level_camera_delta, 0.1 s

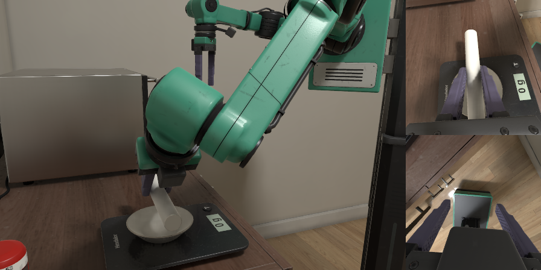R 8 88 1046, 0 100 0, 42 0 91, 80. L -75 215 508, -24 70 67, 94 1 33, 24. Camera 1067, 0 24 97, 100 0 0

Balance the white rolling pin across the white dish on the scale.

R499500500 L503514497500500499476
